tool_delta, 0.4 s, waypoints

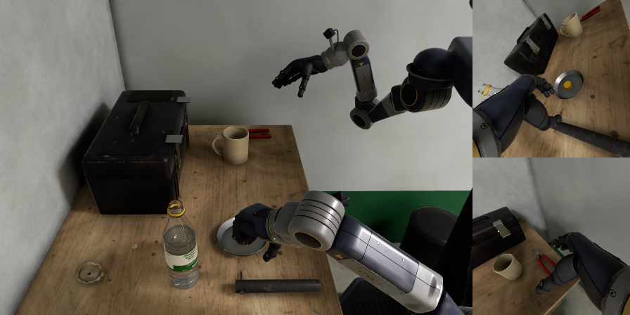R 166 478 1083, -56 71 -43, -61 0 79, 96, tips 15 -10 124, 21 103 125, 4 103 125, -12 104 121, -28 103 103. L 44 568 511, -10 99 11, 58 15 -80, 49, tips 15 -15 124, 24 -79 125, 6 -79 125, -10 -40 66, -21 -39 60. Camera 663, 0 57 82, 100 0 0

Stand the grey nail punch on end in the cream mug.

R500500500t500500500i500500500m500500500r500500500l500500500 L488532507493491556501t500500500i500500500m500500500r500500500l500500500
